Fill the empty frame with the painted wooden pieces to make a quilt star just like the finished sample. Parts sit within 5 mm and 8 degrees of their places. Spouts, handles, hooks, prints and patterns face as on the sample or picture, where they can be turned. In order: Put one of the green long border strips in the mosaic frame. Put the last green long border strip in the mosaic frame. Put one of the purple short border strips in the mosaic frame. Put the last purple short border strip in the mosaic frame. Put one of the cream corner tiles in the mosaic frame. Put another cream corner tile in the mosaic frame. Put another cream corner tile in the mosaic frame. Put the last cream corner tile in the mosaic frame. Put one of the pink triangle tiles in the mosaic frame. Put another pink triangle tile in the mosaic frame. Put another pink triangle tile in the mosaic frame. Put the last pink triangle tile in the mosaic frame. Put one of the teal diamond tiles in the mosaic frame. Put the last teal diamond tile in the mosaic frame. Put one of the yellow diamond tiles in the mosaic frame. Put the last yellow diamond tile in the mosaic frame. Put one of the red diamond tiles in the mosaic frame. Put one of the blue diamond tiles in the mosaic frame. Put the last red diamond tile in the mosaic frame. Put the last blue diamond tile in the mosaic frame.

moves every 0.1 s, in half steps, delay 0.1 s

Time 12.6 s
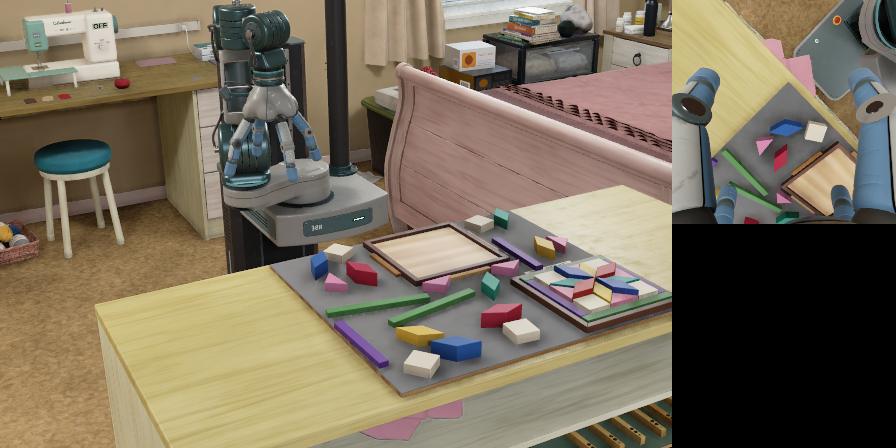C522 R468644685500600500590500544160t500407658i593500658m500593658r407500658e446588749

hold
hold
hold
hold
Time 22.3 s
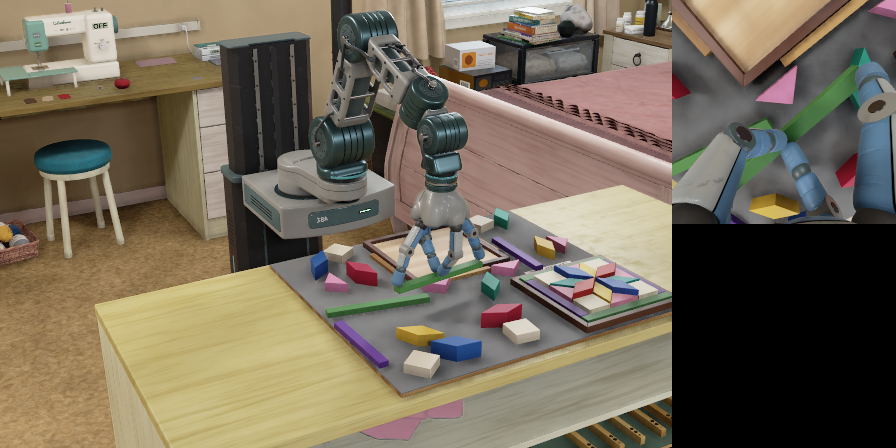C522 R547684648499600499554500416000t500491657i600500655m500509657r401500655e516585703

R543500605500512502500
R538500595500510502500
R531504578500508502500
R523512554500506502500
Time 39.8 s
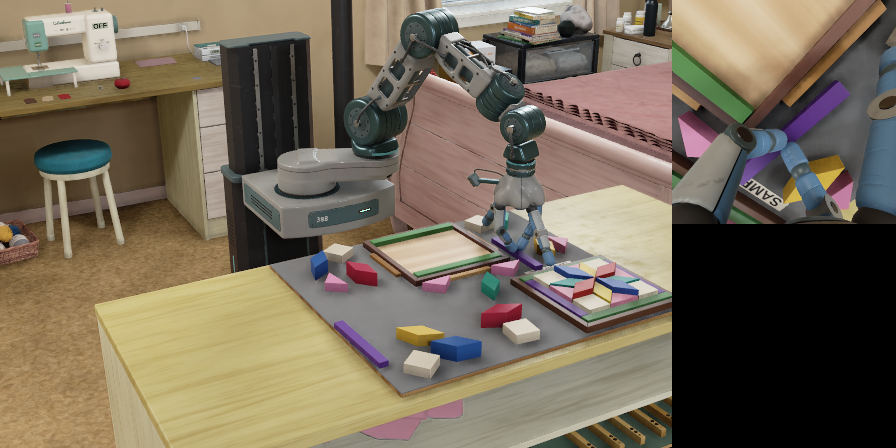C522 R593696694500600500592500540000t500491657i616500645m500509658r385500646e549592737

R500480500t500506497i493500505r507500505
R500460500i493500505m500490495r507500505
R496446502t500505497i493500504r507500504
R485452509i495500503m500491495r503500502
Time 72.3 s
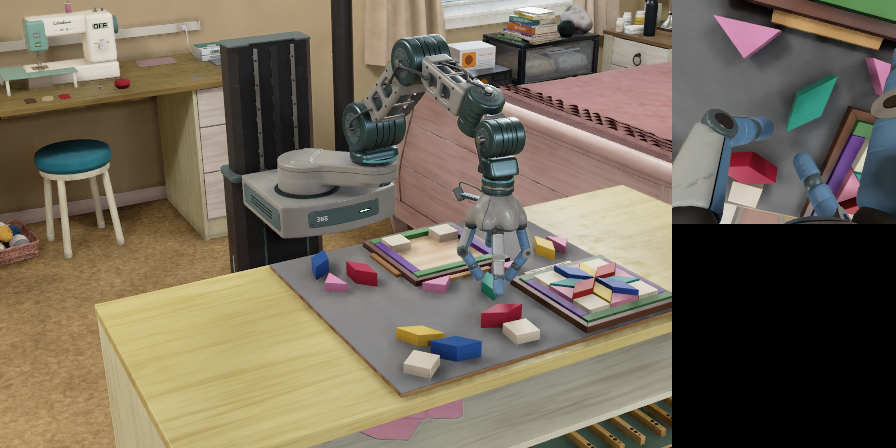C522 R573687640499600494600501494036t500473658i624500638m500527658r376500638e542599708

R524500382494454499500
R522500386496456498500
R518504406496466498500
R512508433496476496500
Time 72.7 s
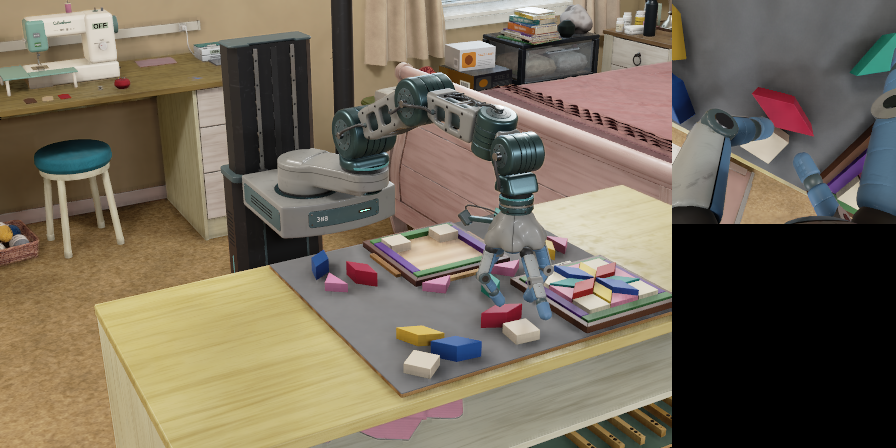C522 R578687616502600491596501527036t500473658i624500638m500527658r376500638e543614687

R509506465498486496500
R505506484498494498500
hold
hold
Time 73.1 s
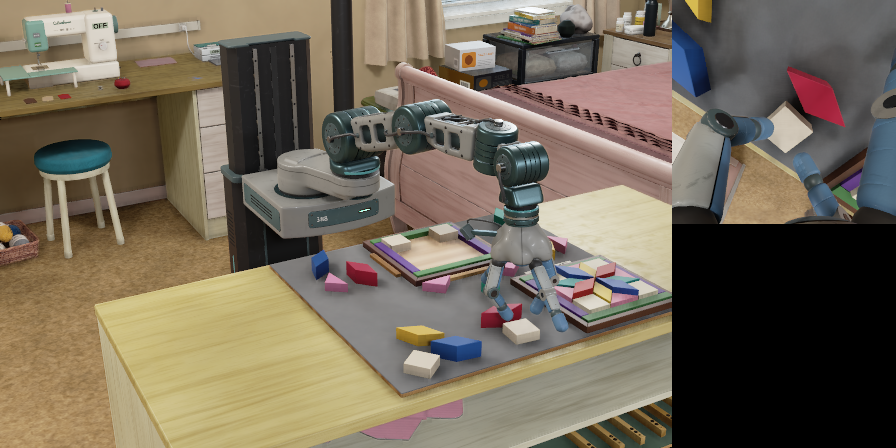C522 R579689609503599490594500535036t500473658i624500638m500527658r376500638e541625678

hold
hold
R500504500
R498508502500498500500
R498518502
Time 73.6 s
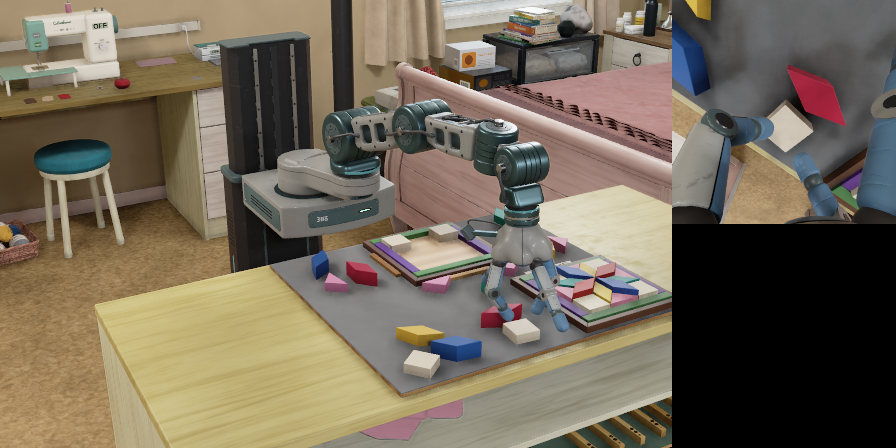C522 R579689609504599490594500535036t500473658i624500638m500527658r376500638e541625678

R498522500
R500520498e504514500
R500514500
hold
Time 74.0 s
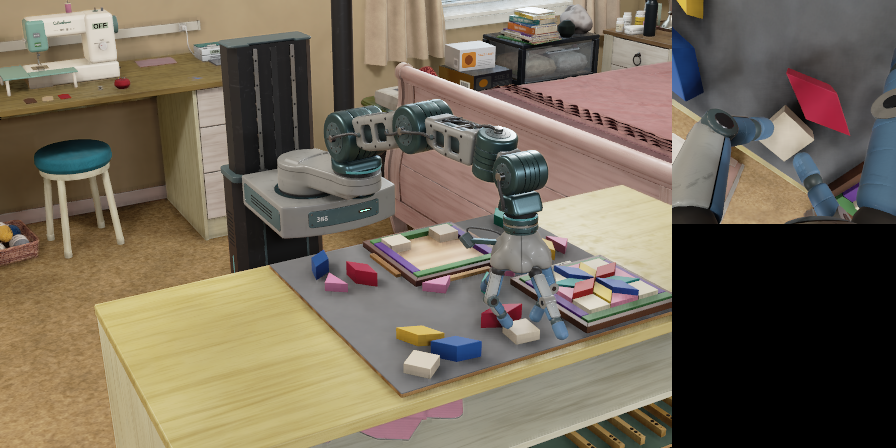C522 R579693609504599490593500536036t500473658i624500638m500527658r376500638e541626678

R500500500
hold
Rt500506500m500495500
R500500500
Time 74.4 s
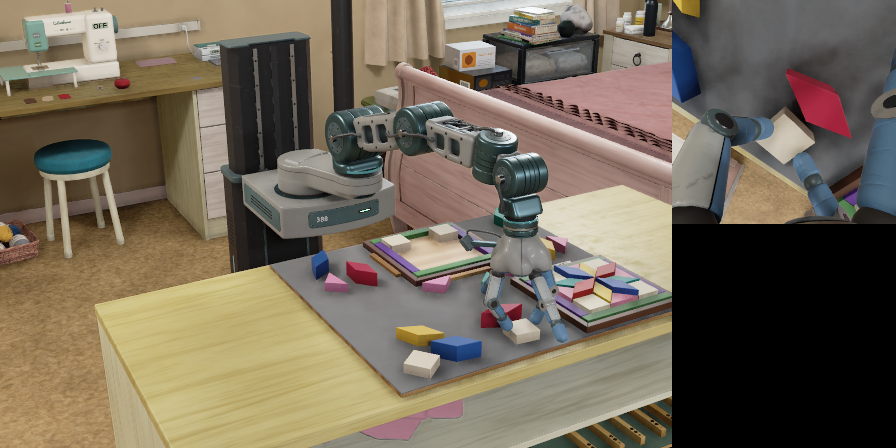C522 R579694609504599490593500536036t500472658i624500638m500527658r376500638e542627679

Rt500506500m500495500
Rt500506500m500494500
Rt500503499m500497499
Rt500505497i498500502m500492496r502500502
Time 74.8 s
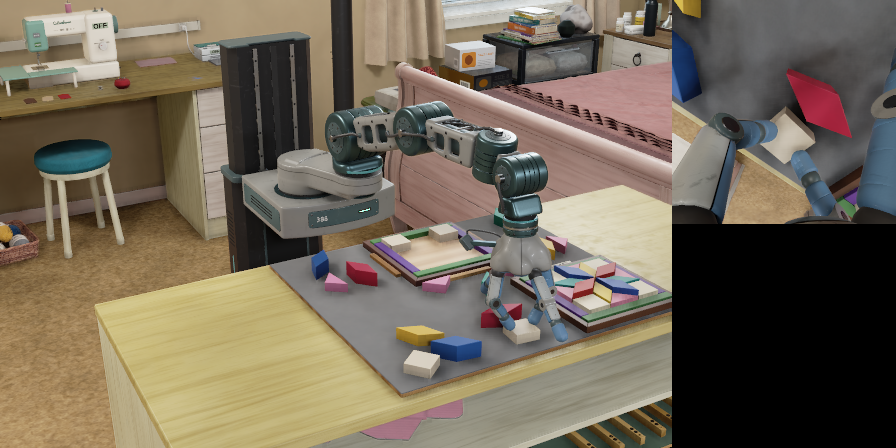C522 R579694609504599490593500536027t500478659i624500638m500524658r376500638e542626679

Rt500508495i494500505m500487493r506500505
Rt500509495i493500506m500486493r507500506
Ri493500506r507500506
Ri493500505r507500505
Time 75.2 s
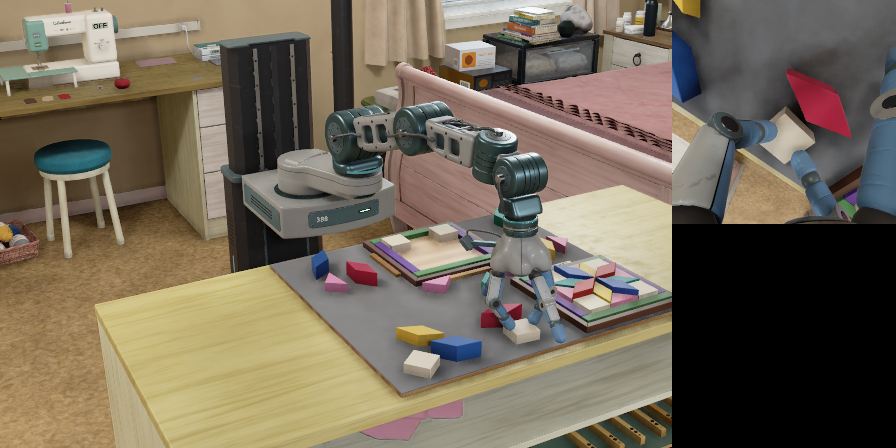C522 R579694609504599490593500536027t500477658i619500642m500524658r381500642e542627679

Ri493500505r507500505
Ri493500505r507500505
Ri493500505r507500505
Ri493500505r507500505
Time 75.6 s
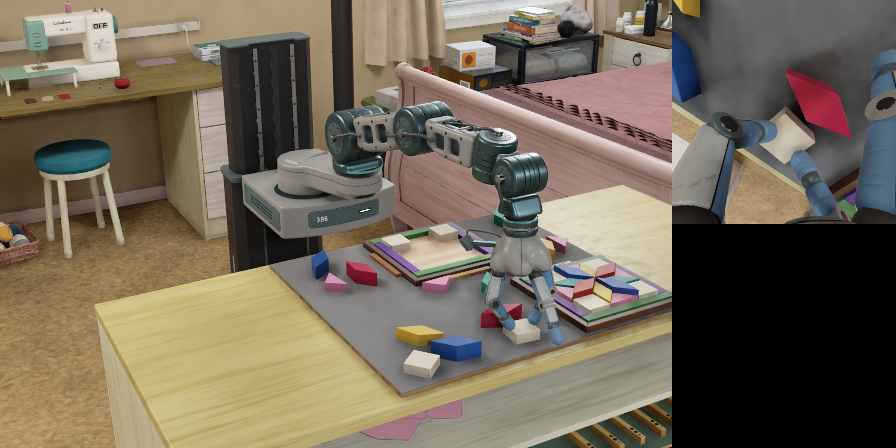C522 R579694609504599490593500536027t500477658i611500648m500524658r389500648e542627678

R500498500t500508497i495500503m500489495r504500503
R500490500t500507497i499500500m500490496r501500500
R500470500t500506498i503500498m500492497r496500497
R498448500i501500499r494500496
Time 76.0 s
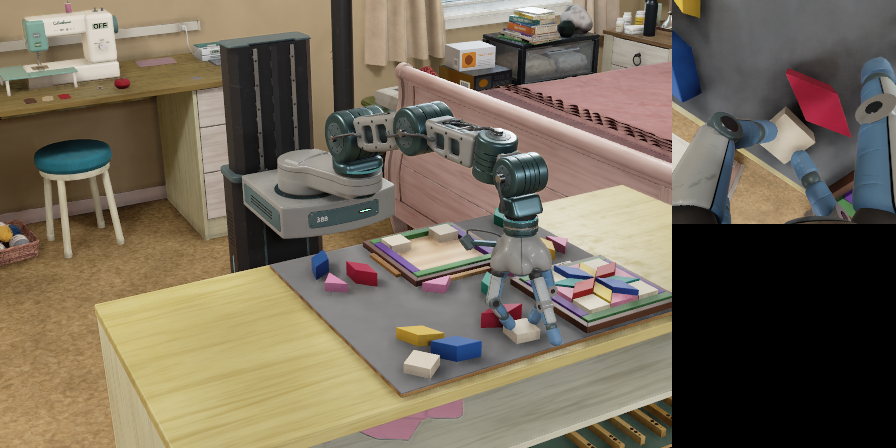C522 R579693609504599490593500536027t500477658i605500653m500524658r394500652e542626679

R495446508500506500500t500505498m500493497r494500496
R490460523500514500500i501500499r495500496
R480476546500528500500t500504498i500500499m500493497r496500497
R466488573500542500500i502500499e505420584
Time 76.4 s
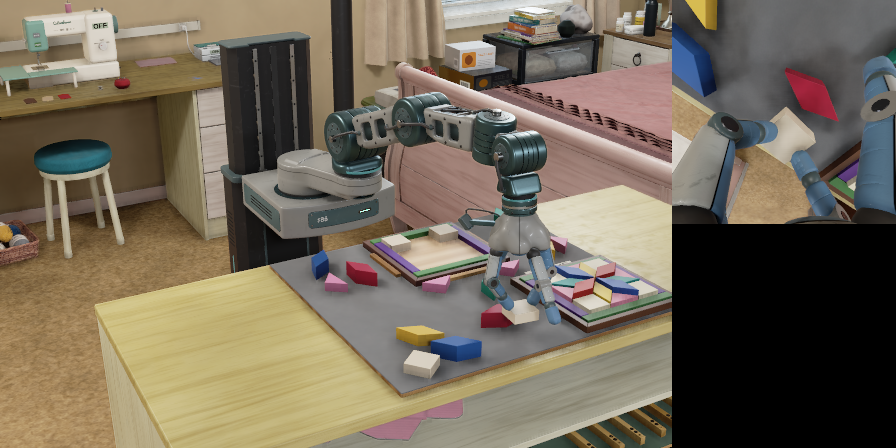C522 R578684611503599490595500531027t500478658i606500652m500524658r388500648e541620681

R452496594500554500500i502500499m500494497r498500498
R449500605500562502500i503500499r499500499
R445500607502564502500i502500499r501500500
R445500607502564502500i502500499m500494498r503500502
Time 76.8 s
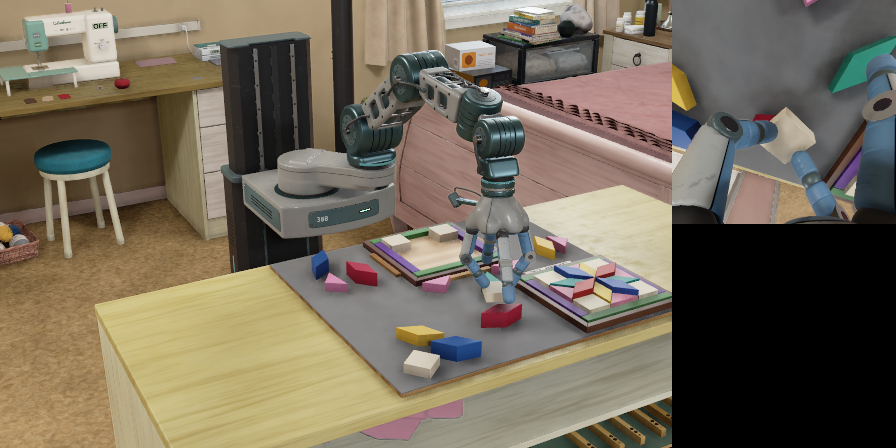C522 R569683629500599489600499495028t500478657i609500650m500524658r385500646e541604700

R445500607502564502500i504500497r504500502
R447500607502566502500i504500497
R447500605502566502500i504500497r501500501
R447498605502564502500i501500499
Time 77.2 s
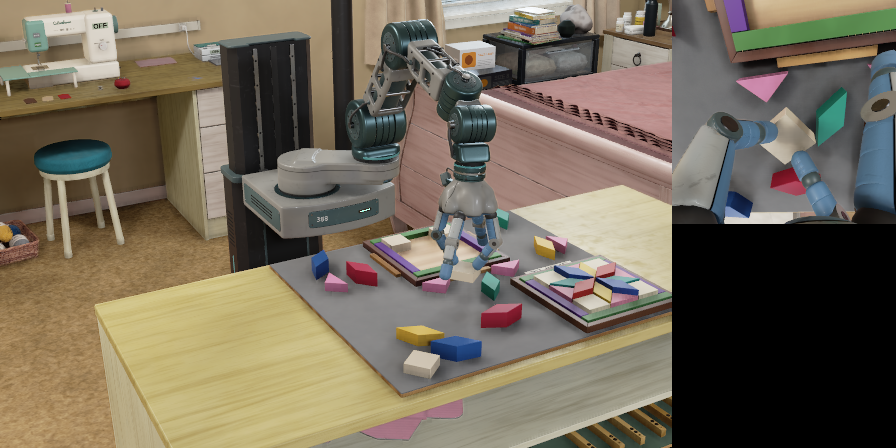C522 R557683651496599490587499451028t500478657i613500648m500525658r389500648e537592720

R448498601502562502500e481476582
R452500592502558502500
R462506573502546502500t500503499i498500501
R476512546502530502500
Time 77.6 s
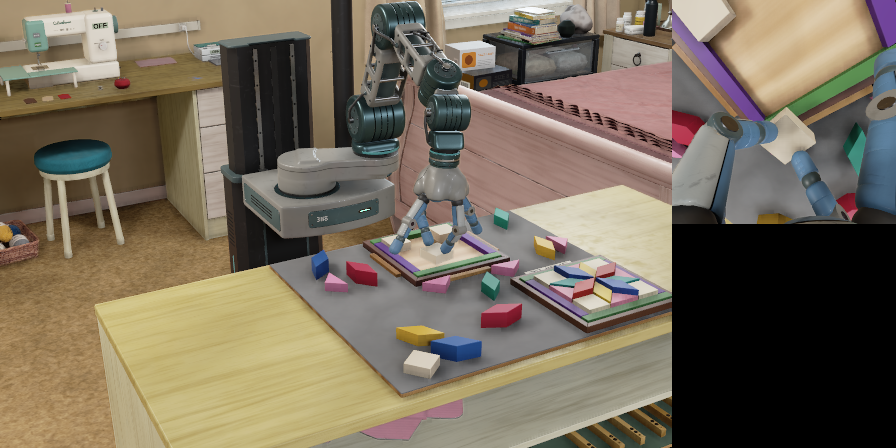C522 R546683672492599494557499418028t500478657i613500647m500525658r389500648e532586738

R488516523502516500500
R497516508
R500510502
R500504500500498502500
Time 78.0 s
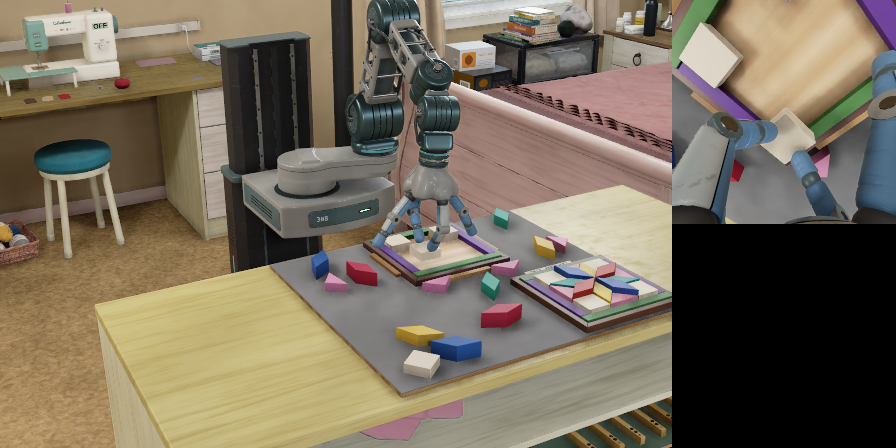C522 R543685679491600495544500410028t500478657i612500648m500524658r389500648e531585742

hold
hold
hold
R500500498
R500502498
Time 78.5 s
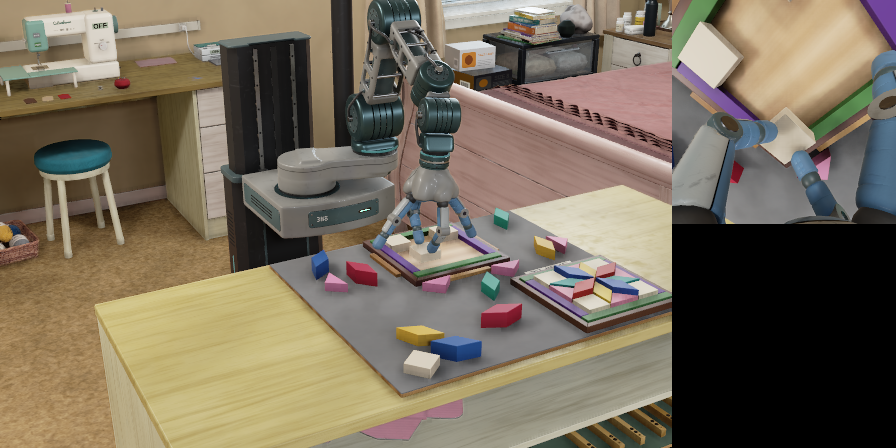C522 R543686679490599495545500411028t500478657i612500648m500524658r389500648e531585742

R500508498
R500514500
R500520500
R500524500
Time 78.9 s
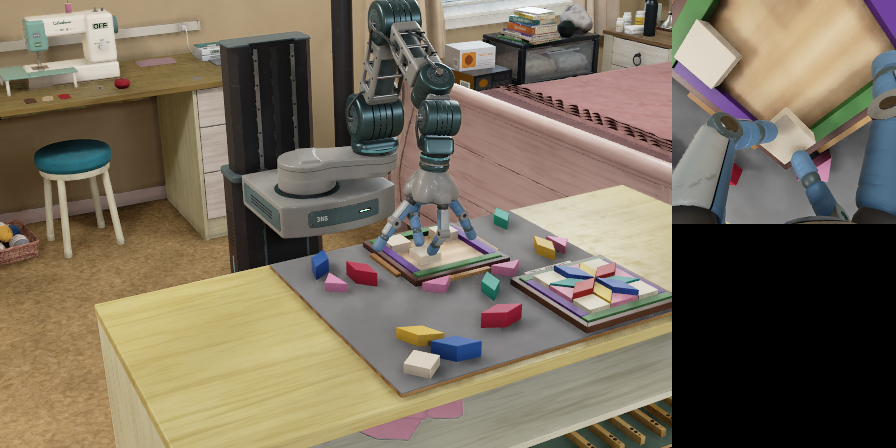C522 R543688679490599496545500411028t500478657i612500648m500524658r389500648e531586741

R498522500
R498516500
R498508498
R500504496
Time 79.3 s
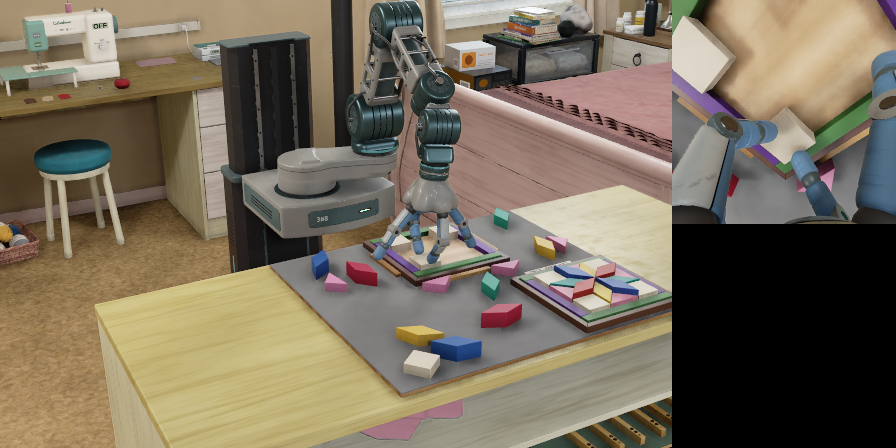C522 R543692679490599495545500411028t500478657i612500648m500524658r389500648e532587739

hold
R500500498
Rt500502499i503500498m500496498r497500497
R500500498t500498500i509500494m500500499r491500493
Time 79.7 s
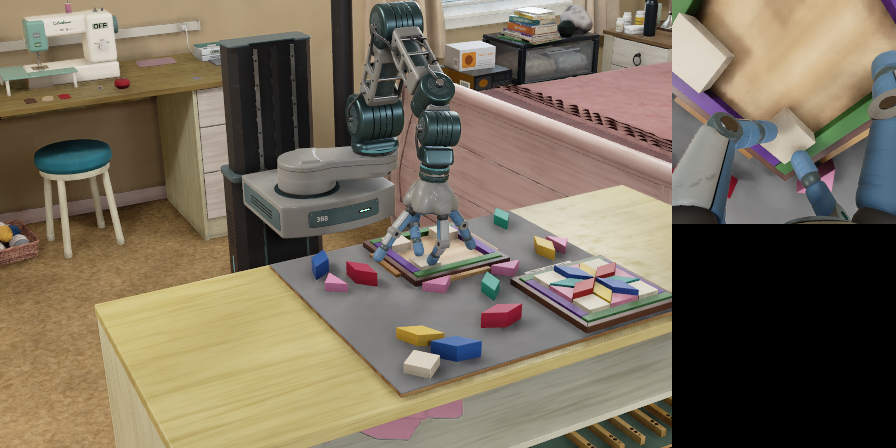C522 R543693678490599495545500411028t500478657i612500648m500524658r389500648e532587738

Rt500496500i511500492m500503500r488500490
Rt500495500i509500492r491500493
Rt500497500r494500495
hold
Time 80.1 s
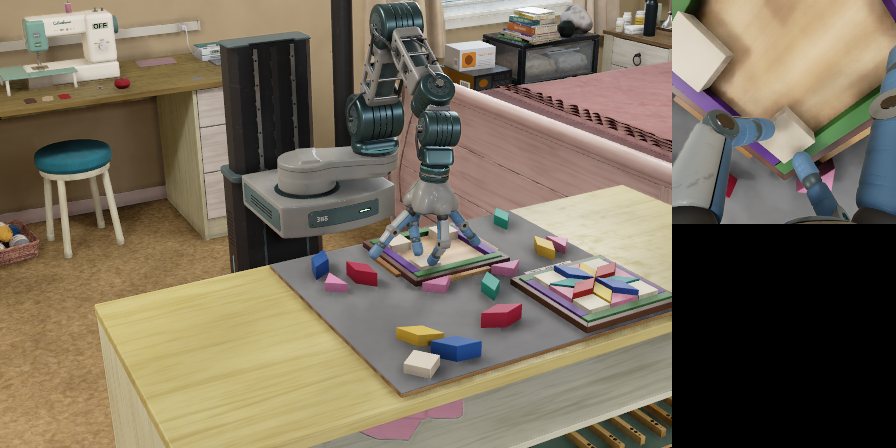C522 R543693678490599495545500411034t500473657i622500640m500526658r378500639e532587738

Rr499500499
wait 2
R500492500
R500484498
R499476488498498500500
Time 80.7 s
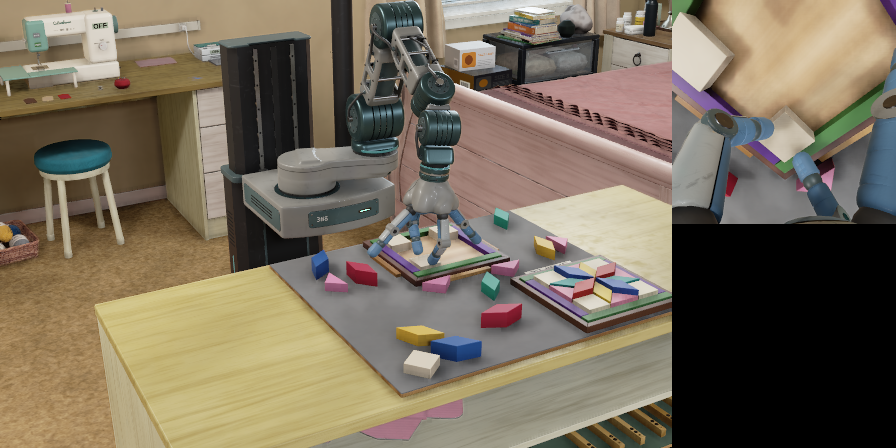C522 R543692678490599495545500411035t500473657i624500638m500527658r376500638e532587738

R502474474498492502500
R505480443497482508500
R507488417495472510500
R507490397491466513500
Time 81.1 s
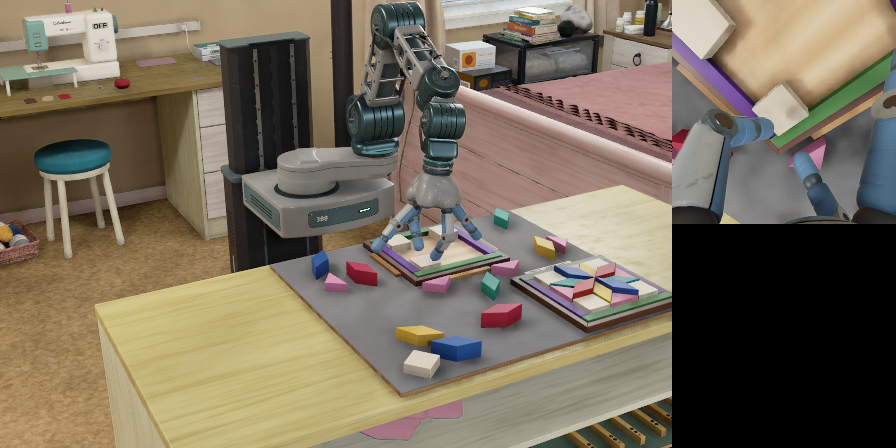C522 R544687670487599492553500415035t500473657i624500638m500527658r376500638e533587736

R507484389489464513500
R509482387487462513500
R508482385487462513500e517528440
R506482385485462511500e513530443
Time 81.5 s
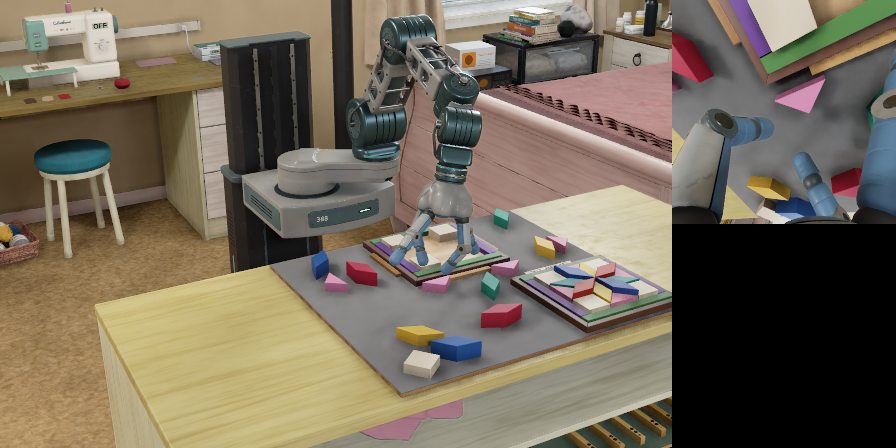C522 R545684646482597481573500432035t500473657i624500638m500527658r376500638e537592722

R504482385485462509500e507530445
R504482385483462509500
R504484385483462507500
R504484383482462506500
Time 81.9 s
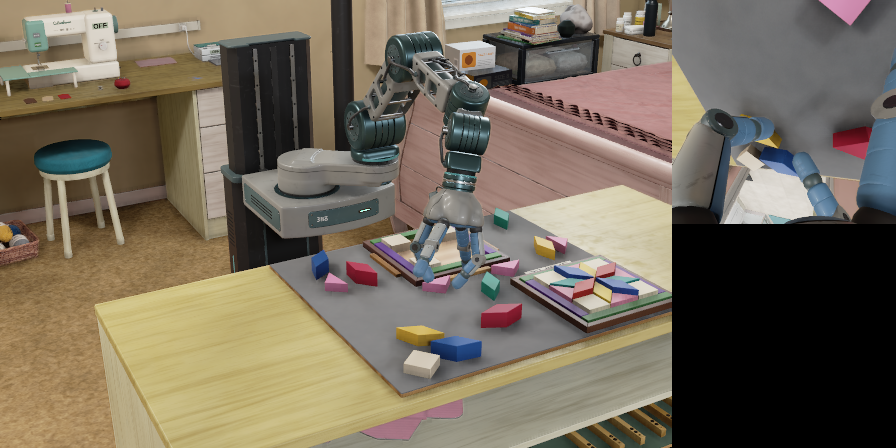C522 R546680622482593467589501455035t500473657i624500638m500527658r376500638e539598710

R502484383482462506500
R502482383480462504500
R504482385480460502500
R502482383480460502500
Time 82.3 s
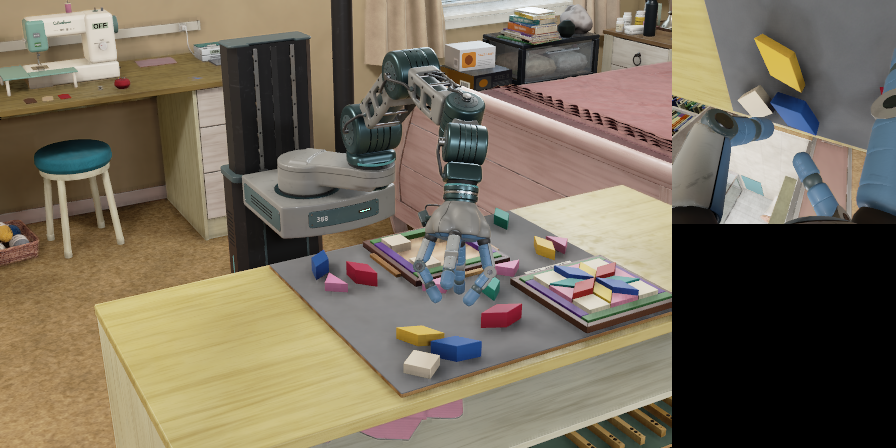C522 R547676597490587452598501481035t500473657i624500638m500527658r376500638e537604697

R500484384482462500500
R500486382482462498500e458548429
R500484384482462496500
R501486394482464496500
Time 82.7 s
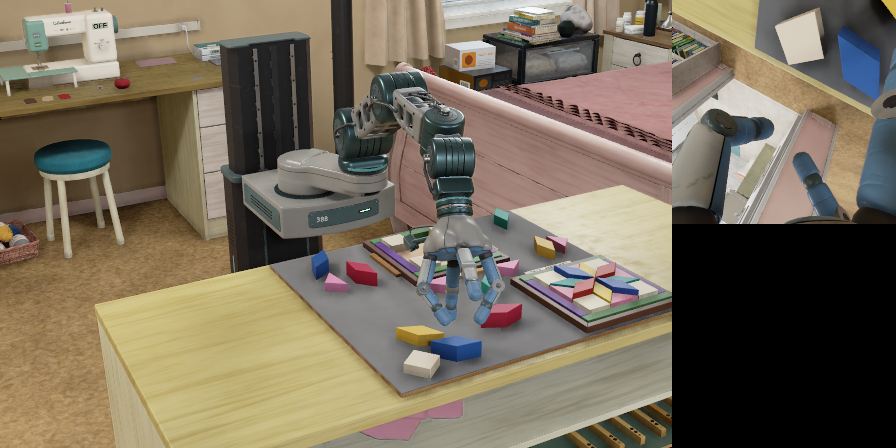C522 R548673573504581441600501508035t500473657i624500638m500527658r376500638e530612683

R500490408484468495500
R501504438490478497500
R501514466494488497500
R505516486496494496500
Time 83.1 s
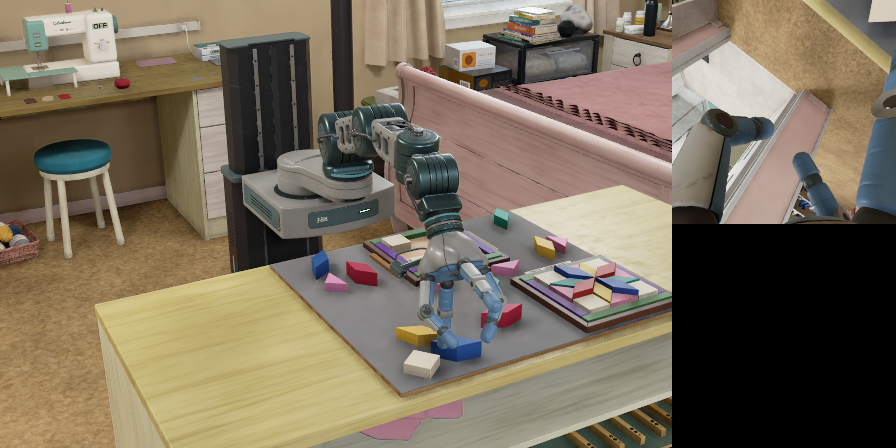C522 R548672556517575437596501527035t500473657i624500638m500527658r376500638e520623668

R502512496
R498508498
hold
R502500500
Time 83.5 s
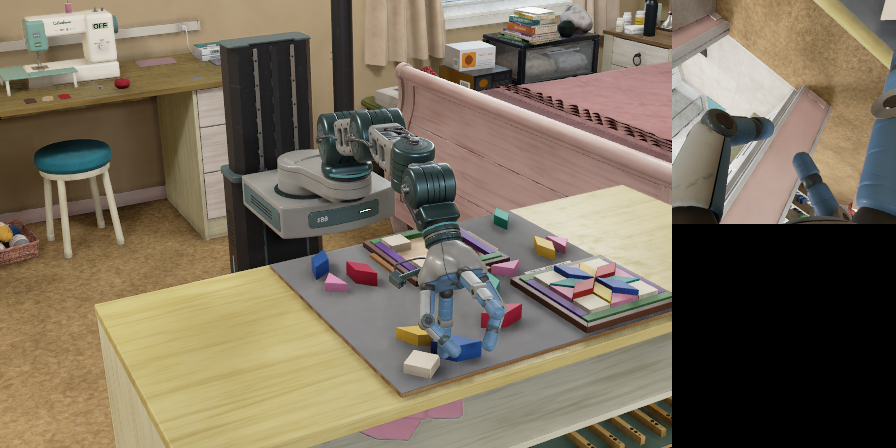C522 R549675555519574436596500528035t500473657i624500638m500527658r376500638e519626667

hold
hold
R500506500
R500512500
R500524500
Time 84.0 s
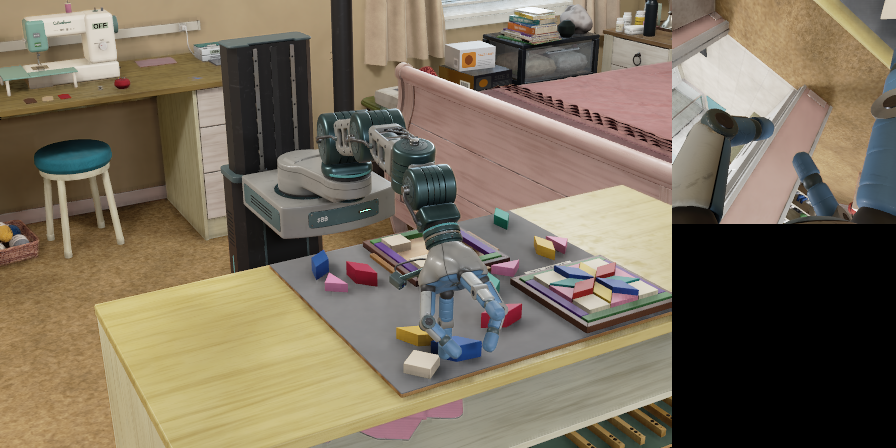C522 R549675555519574436596500528035t500473657i624500638m500527658r376500638e519626667

R500532502
R498528502
R496516502
R486508505
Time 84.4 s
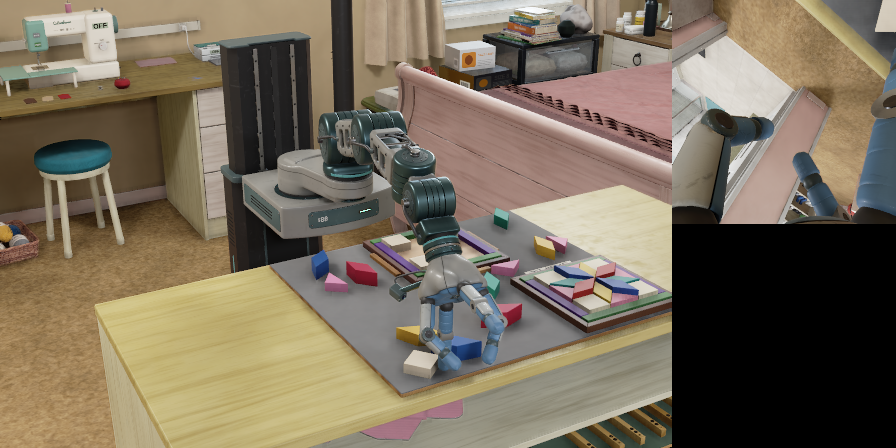C522 R549681555519574436596500528035t500473657i624500638m500527658r376500638e519627667

R477502510
R461500515
R454500522i501500499e486472521
R448500522e482474524
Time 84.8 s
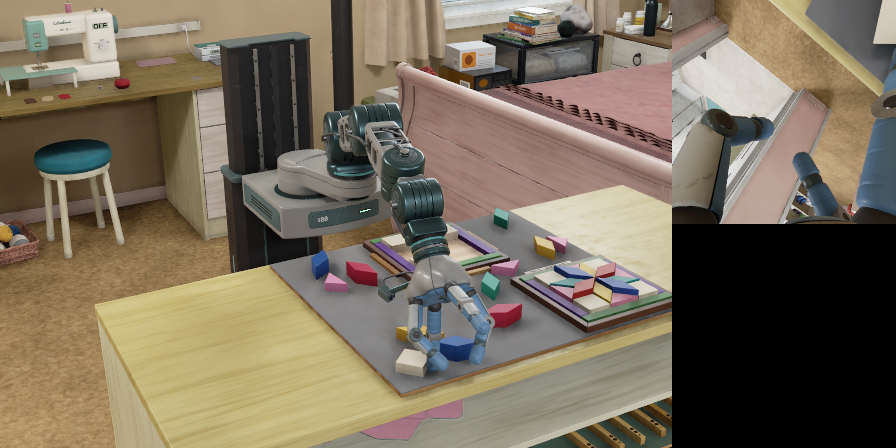C522 R543682557519574435596500528035t500473657i624500638m500527658r376500638e518623669

R450498524
R452498520
R457500518i499500500
R469502515
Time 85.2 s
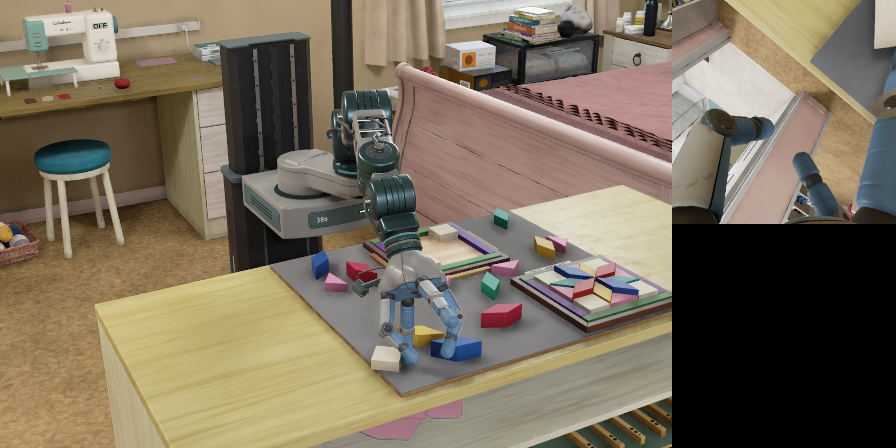C522 R532681562519574435596500528035t500473657i624500638m500527658r376500638e514618674

R481500508
R494500502i501500500
R504500498i500500501
Ri501500500
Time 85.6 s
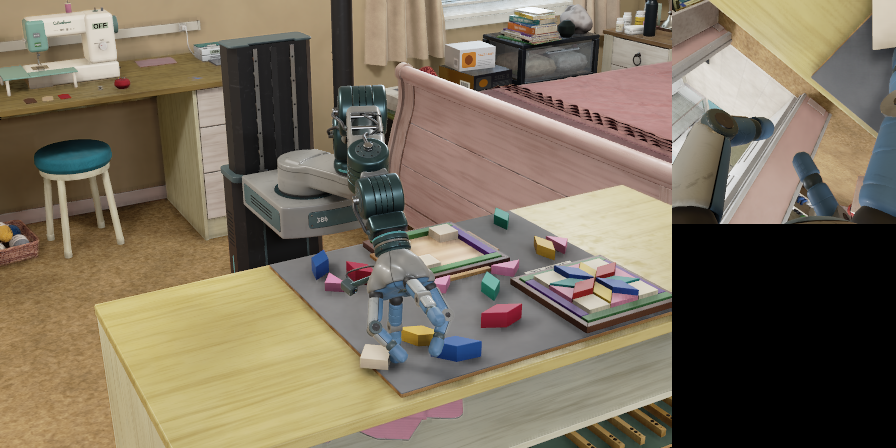C522 R529681563519574436596500528035t500473657i624500638m500527658r376500638e512616675

hold
hold
R500492500
R500480500
R500462500
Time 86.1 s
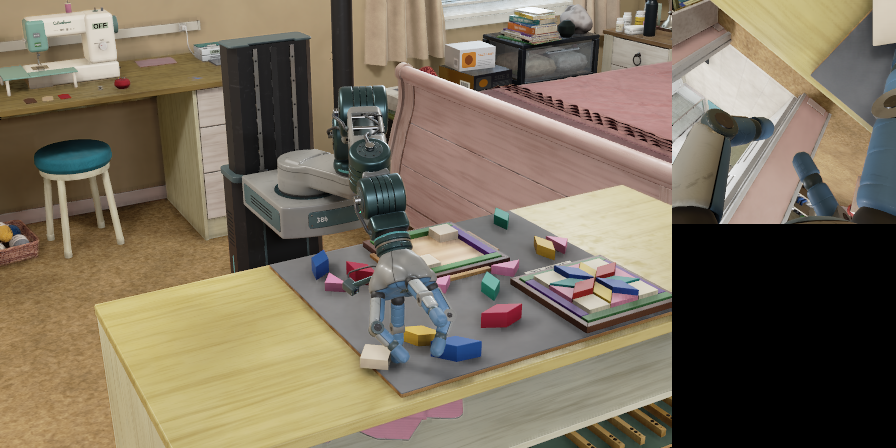C522 R530681563519574436596500528035t500473657i624500638m500527658r376500638e512616675

R498450502502500500500
R497460506506502501500
R493478513510504503500
R488504523519506506500
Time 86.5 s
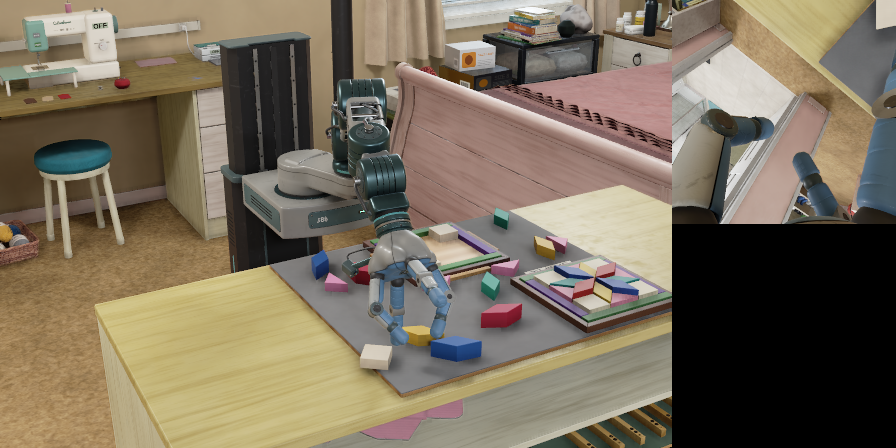C522 R529673564518575437596500528035t500473657i624500638m500527658r376500638e511612676

R481520534527508508500
R477530542533510507500
R476532544535510507500
R476534544537512507500
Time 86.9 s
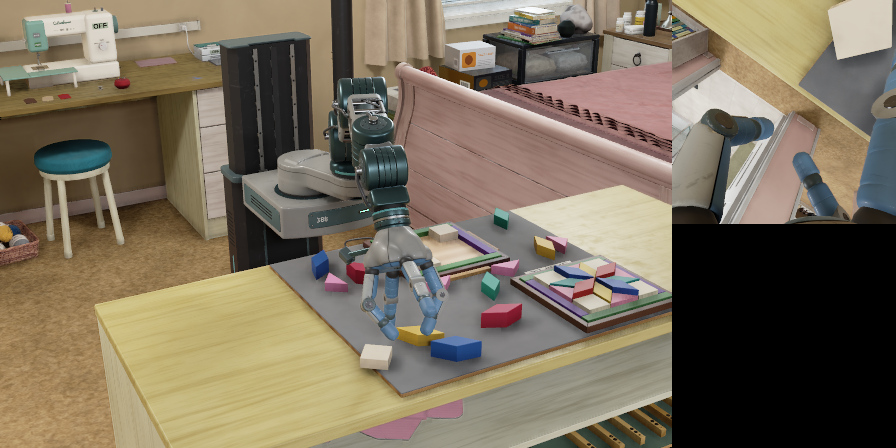C522 R526676571511586450597500522035t500473657i624500638m500527658r376500638e512612675

R473536542537512507500
R473538542537510505500
R473536542537510505500
R473526540535510505500
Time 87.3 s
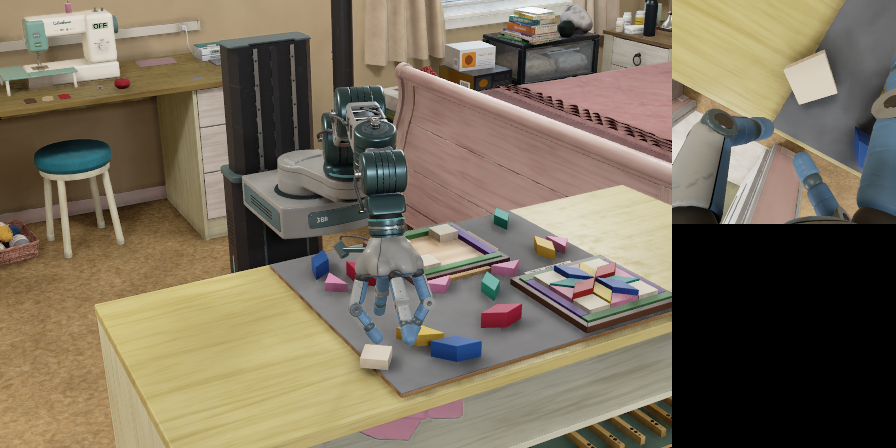C522 R520683580504596473599500514035t500473657i624500638m500527658r376500638e510616670

R477516538532510503500
R481510532526508502500
R486510521518506500500
R493508511510502501500
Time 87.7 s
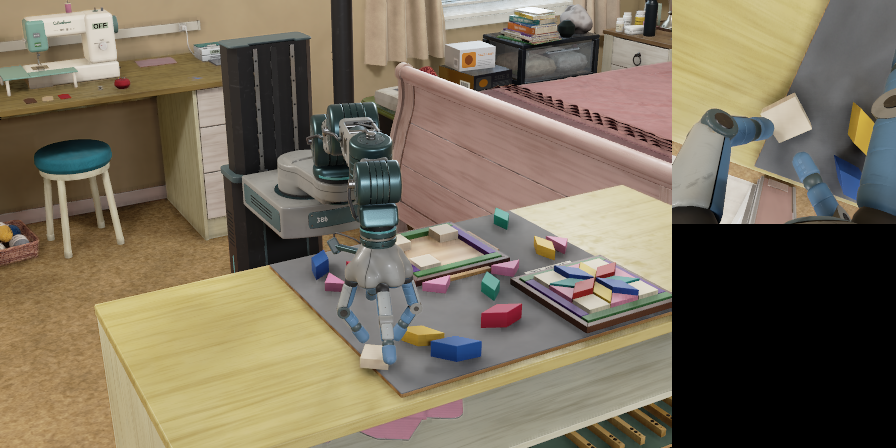C522 R515688589500600495600500507035t500473657i624500638m500527658r376500638e506622664

R498506504
R500504502502500500500
hold
hold
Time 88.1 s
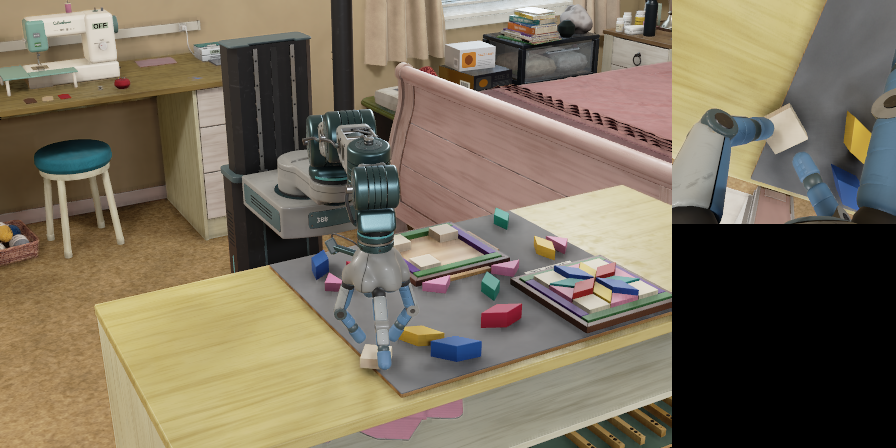C522 R514689590500600500600500506035t500473657i624500638m500527658r376500638e505624662

hold
R500500500500508500500
R500500498500518500500
R500502496500532500500
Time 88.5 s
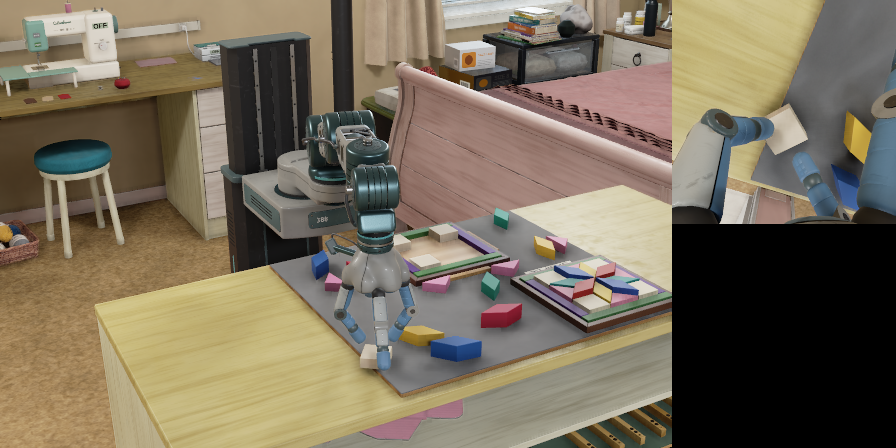C522 R514689590500600500600500504035t500473657i624500638m500527658r376500638e505625662

R500504496500538500500
R498516498500530500500
R498524500500516500500
R500522500
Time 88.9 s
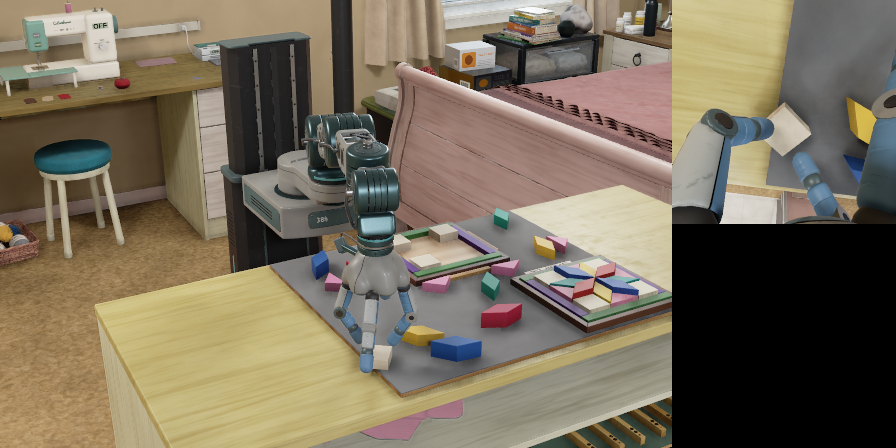C522 R514691590500600500598500481035t500473657i624500638m500527658r376500638e505626661

R502514500t500505500m500495500
R500508500
Rt500505500m500494500
Rt500501500m500494500
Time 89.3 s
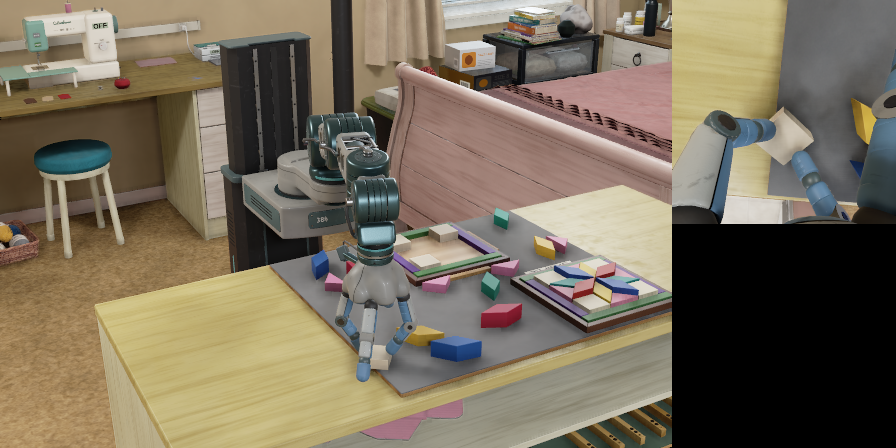C522 R514694590500600500598500479029t500476658i624500638m500524658r376500638e505627661

Rt500502499m500498499
Rt500505498i498500501m500493497r502500502
Rt500509496i495500504m500489494r506500505
Rt500510496i493500506m500487494r507500506
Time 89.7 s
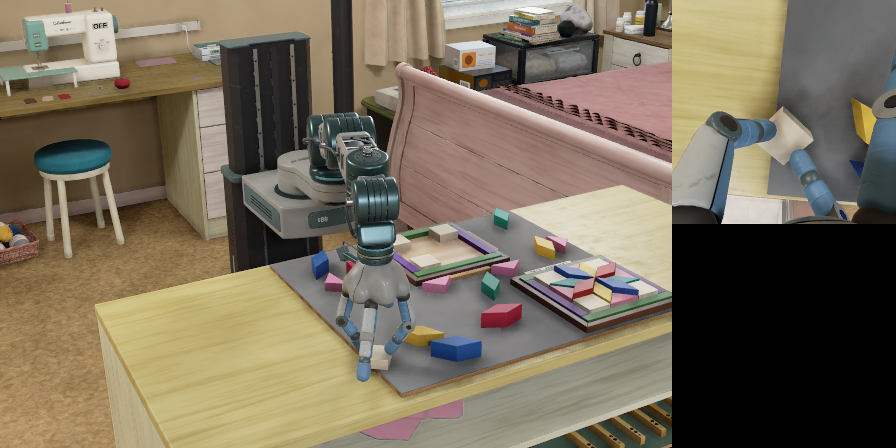C522 R514694590500600500598500479027t500476658i624500638m500523658r376500638e505627661

Ri493500505r507500505
Ri493500505r507500505
Ri493500505r507500505
Ri493500505r507500505
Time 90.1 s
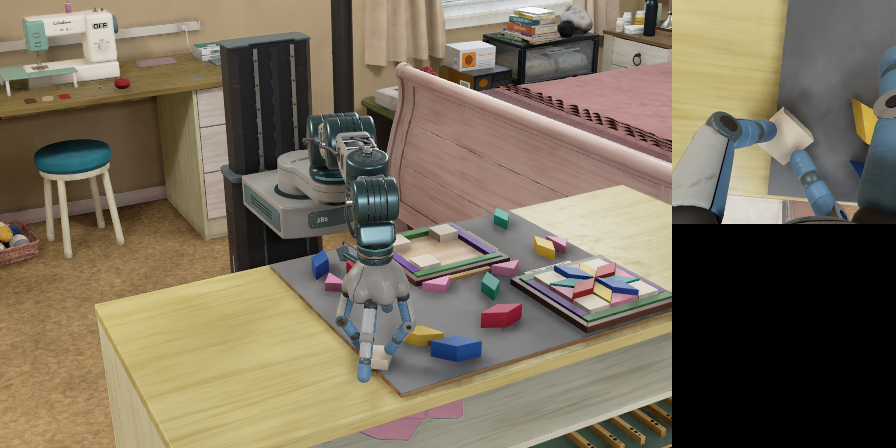C522 R514694590500600500598500479027t500476658i616500645m500523658r385500645e505627661

Ri493500505r507500505
Ri493500504r507500504
R500498500t500508497i493500504m500489495r507500504
R500490500t500507497i493500504m500490496r508500504
